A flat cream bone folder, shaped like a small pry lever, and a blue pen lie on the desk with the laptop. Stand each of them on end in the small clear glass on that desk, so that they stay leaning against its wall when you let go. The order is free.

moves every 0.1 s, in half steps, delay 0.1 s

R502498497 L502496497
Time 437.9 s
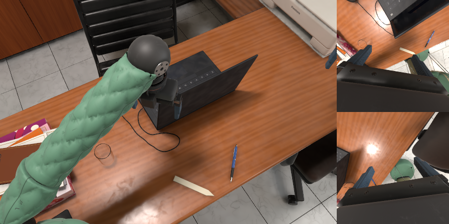C560 R633664380500600500596500472110e741625316 L489660345500600500596500472110e409660265

R502492497 L502492497
R500480497e492486507 L501480498e499480504
R500464497e492470507 L500464497e500464503
R501450496e492460507 L501450496e501454506
R502446497e492460507 L502446497e500454510
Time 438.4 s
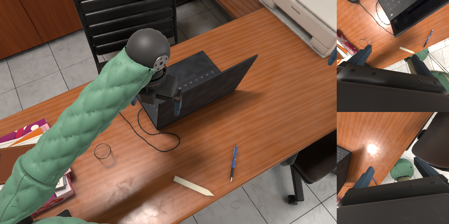C560 R633658380500600500596500472110e741621316 L489655345500600500596500472110e409657265

R501450498e492462507 L501450498e501456508
R501456498e492464507 L501456498e501456506
R501460498e492466507 L502458497e500456503
R502460497e494466505 L502458497e501458506
R502460497e494466505 L502460497e501460506
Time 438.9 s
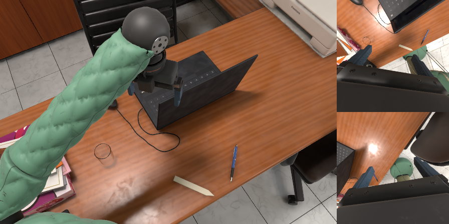C560 R633646380500600500596500472110e741609316 L489642345500600500596500472110e409645266

R501470496e494472508 L501470496e500464500
R500484497e494484508 L500482497e500474497
L501494498
hold
hold
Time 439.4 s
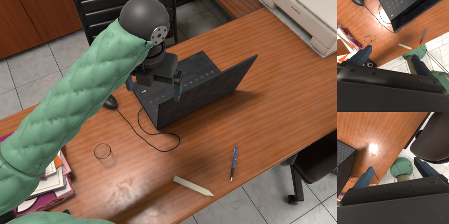C560 R633642380500600500596500472110e741602316 L489638345500600500596500472110e409638265

hold
L522496494500500500460
L545500493500500500460e507494540
L571508495499500502460e512492564
L588516495496500502500e516482576
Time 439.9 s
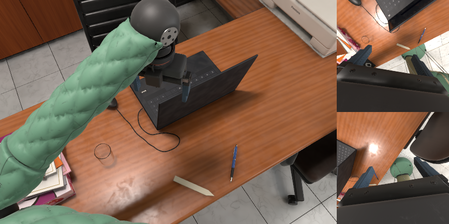C560 R633641380500600500596500472110e741602316 L496638344500600500596500472099e410638269

L596528494494500501460e519466576
R502496497 L598540493496500499464e519456569
L592548491494500501500
L589556491494498501500
L585564493494498501500e529446569
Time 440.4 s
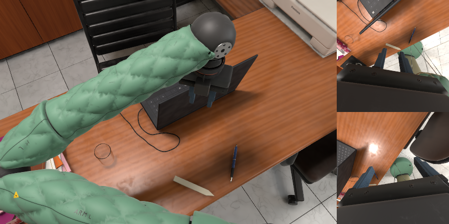C560 R633641380500600500596500472110e741602316 L521650343498600494596501472034e414628288

L578570493493500500500e533438567
L572574494492500501500e536432569
L568580493492500501500
L562584494492500501500e549440576
L558590493490498500500e556440579
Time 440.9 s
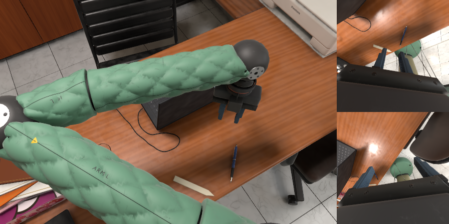C560 R633641380500600500596500472110e741602316 L542671342496599487596501473034e424612307

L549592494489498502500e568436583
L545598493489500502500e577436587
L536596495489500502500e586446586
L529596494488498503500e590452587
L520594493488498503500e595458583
